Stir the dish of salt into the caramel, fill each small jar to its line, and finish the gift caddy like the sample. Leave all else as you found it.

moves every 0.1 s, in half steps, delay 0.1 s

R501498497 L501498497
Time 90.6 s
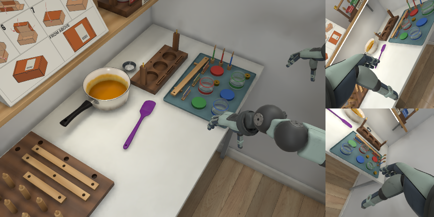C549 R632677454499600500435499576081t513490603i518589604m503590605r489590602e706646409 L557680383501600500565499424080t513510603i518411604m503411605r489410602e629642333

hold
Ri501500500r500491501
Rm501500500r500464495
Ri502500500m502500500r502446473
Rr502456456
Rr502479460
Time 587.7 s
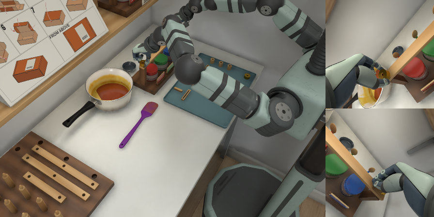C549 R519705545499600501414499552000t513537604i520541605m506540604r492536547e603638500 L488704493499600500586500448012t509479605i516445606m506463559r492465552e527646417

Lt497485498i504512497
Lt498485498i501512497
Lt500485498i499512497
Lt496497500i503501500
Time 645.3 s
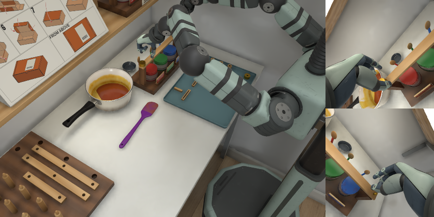C549 R519696545500600500414500552012t511522606i522560608m504533591r492534551e605635500 L492697500499600501585501447025t512486605i513434606m505463562r492466556e531642423

Ri493522495m501504481
Ri496509497r500500502
Ri497505498m501501497
Rt501499500i498502499m501501497
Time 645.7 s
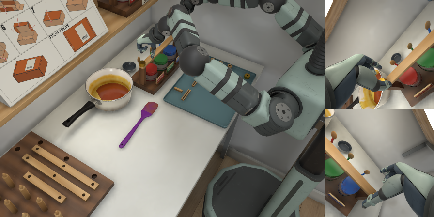C549 R519696545500600500414500552059t512490603i515587605m505536566r492534555e605635500 L492697500499600501585501447025t512486605i513434606m505463562r492466556e530642423

hold
Re503506519
Re508506528
Re508508528 L504498500
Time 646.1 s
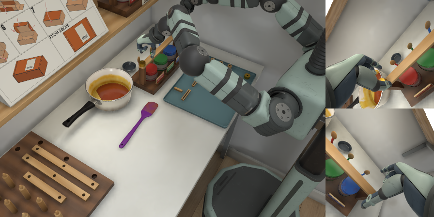C549 R519696545500600500414500552061t513489603i513589604m505537563r492534555e605634501 L492697500499600501585501447025t512486605i513434606m505463562r492466556e530642423

Re505510527
Re502514526
Re501516524
R512500496500504500500t500504501i500492501
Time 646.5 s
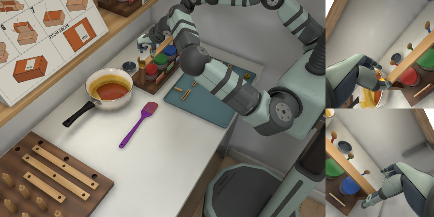C549 R519696545500600500414500552060t513490603i513589604m505537563r492534555e608635506 L493697500499600501585501447025t512486605i513434606m505463562r492466556e531642423

R528498490500514500500t500508501i500489501
R545496483500524500500t500511501i500487501e521470498
R560496477500532500500t500511500i500489500e529464496
R571498476500536500500i500489500e530460489
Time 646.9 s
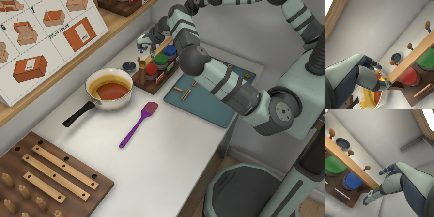C549 R524696543500600500420500560049t513495604i513578605m505537563r492534555e611631507 L493697500499600500585501447025t512486605i513434606m505463562r492466556e530642423

R573498475500538500500t500504499
R573496475500540500500t500503498i500494500
R573498475499538498500t500506499i500496500
R572498473499538498500t500509500
